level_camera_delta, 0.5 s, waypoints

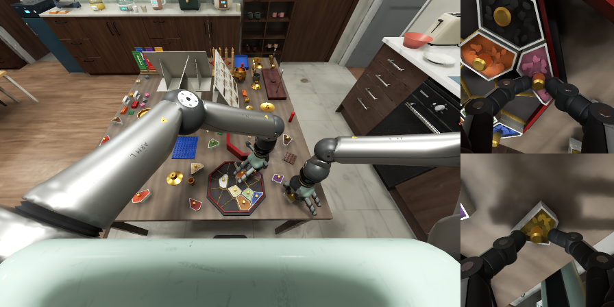R 284 679 235, 2 100 -2, 76 -3 -65, 22, tips 0 -21 145, 23 103 129, 0 19 147, -23 103 129. L 118 670 352, -5 100 -2, 90 5 44, 13, tips 0 17 144, 23 -98 133, 0 -13 147, -23 -98 133. Base. Head 0 56. Camera 726, 0 83 56, 100 0 0

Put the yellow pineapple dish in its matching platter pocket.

R500500499499500500478t500508500i500499501m500491500r500499500 L460440490500500500524t500511501i500497497m500487500r500497497 E501499
